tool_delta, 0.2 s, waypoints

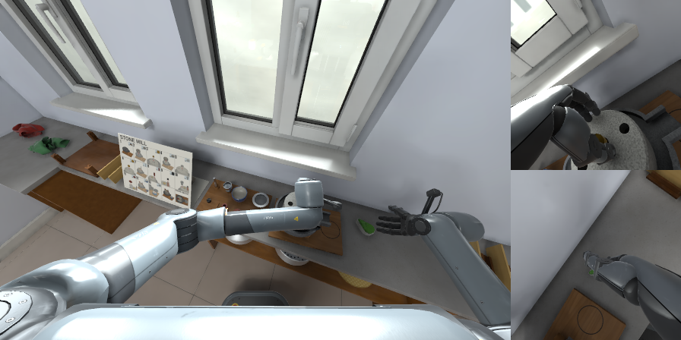R 455 603 278, -64 58 50, 68 73 1, 9, tips 71 87 86, 30 109 119, 6 116 126, -18 110 120. L 198 594 349, 4 100 -1, -26 0 -96, 53, tips 23 -13 124, 27 -82 125, 6 -82 125, -13 -40 66. Base. Head 0 50. Camera 783, 0 77 64, 100 0 0

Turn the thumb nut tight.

R501500501500500500501t500500500i500499500m500500500r500500500 L479494499500500500505t494505500i500500500r500500499 B500500500 E501500
